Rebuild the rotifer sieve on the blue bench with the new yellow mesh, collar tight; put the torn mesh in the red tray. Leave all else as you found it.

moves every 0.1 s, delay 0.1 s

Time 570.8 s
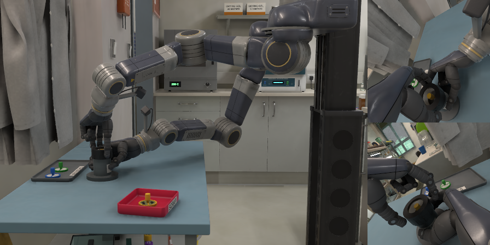C508 R442573557469542415406500534043t515517624i524574625m507576625r490543556l478542551e539563644 L442562557500600501559501419066t515494625i524414625m506413625r490458563l478460558e507488577

L501500499499447500500
L501500500499449500500i500498500r500501501e536494529
L500499500499457500500e527491519
L500499500499465500500r500501501
L501500500499468500500e518499511
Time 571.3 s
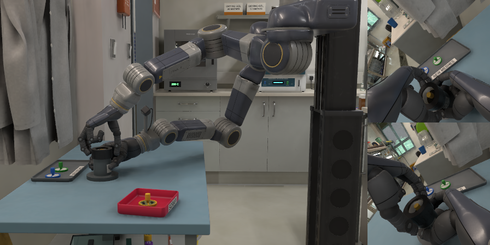C508 R442573557469542415406500534043t515517624i524574625m507576625r490543556l478542551e539563644 L442562556500600501600500495066t515494625i524413625m506413625r490460565l479461559e525483593

L500500500500469500500
L499499501500470501500
L500499500500471500500
L500499500500469500500e512549507
L500500498500464500500e506562500
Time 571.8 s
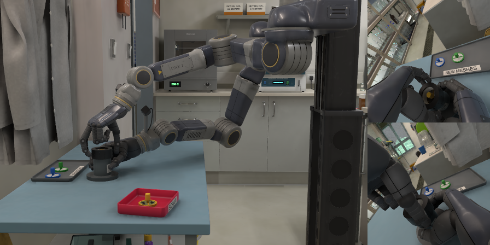C508 R442573557469542415406500534043t515517624i524574625m507576625r490543556l478542551e539563644 L442562557500600500584500555066t515494625i524413625m506413625r490460566l479461559e535496600

L501501499500461500500e498555492
L501500500501456500500
L501500499501450500500
L501500499500448500500
L501500498500448500500i500501500m500501500e453488469
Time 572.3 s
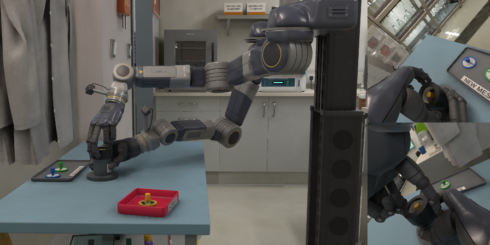C508 R442573557469542415406500534043t515517624i524574625m507576625r490543556l478542551e539563644 L442562557500600499514501599066t515494625i524413625m506413625r490460566l479461559e525511592

L501499498501462500500t500491500i500506500m500509500
L500498499501483500500t500489500m500506500e482488486
Lt500496500i500505500m500505500
Lt500503500i500505500m501500500
Lt500492499m500505499
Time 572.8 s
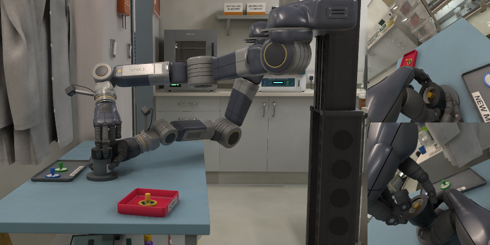C508 R442573557469542415406500534043t515517624i524574625m507576625r490543556l478542551e539563644 L442562556500600499480501598055t515489625i524418625m506418625r490460566l479461559e515507585

Lt502472495i499513499m500513497r500499498l500500498
Lt504457487i498521496m499521494r500500497
L501500500501507500500t504455485i498523495m499522493r500500497l501500497
L501500500500518500500t505454484i497526494m499525492r500500497
L501500500500533501500r500500497l501499498
L501500500501546501500r500500497l500500498e539507526
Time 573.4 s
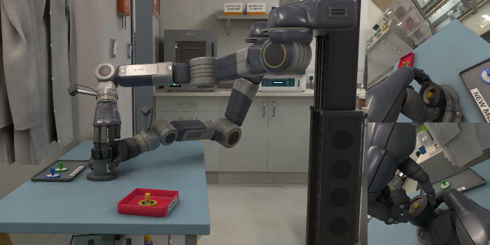C508 R442573557469542415406500534043t515517624i524574625m507576625r490543556l478542551e539563644 L442562556500600500492500600050t515485624i524420625m505420625r490460562l479460556e519508588

L501500500500550500500r500500497l500500498
L501499500499547500500e527490517
L500500500500543500500r500499497l500499498e516479512
L500500500500538500500
L501500500500534501500e500472503
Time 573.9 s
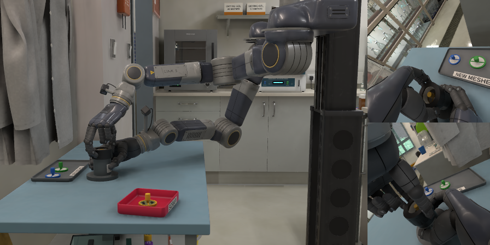C508 R442573557469542415406500535043t515518624i524574625m507576625r490543556l478542551e539563644 L442562556500600500570499572050t515486625i523420625m505421625r490460558l479460553e535505599

L501500500500532501500t503454483r500499499l500499499
L501500500500531500500e485466493
L501500500500532500500
L501500500499532500500r500498499
L501500500499533500500
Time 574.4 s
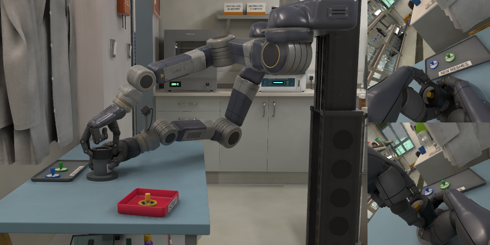C508 R442573557469542415406500535042t515517624i524574625m507576625r490543556l478542551e539563644 L442562556500600501598500519050t515486624i523420625m505421625r490458557l478458551e531489598

L501500500500539500500e472499482
L501500500500545500500
L501500500500544500500e467503474
L501499500500539500500
L501499500500531500500
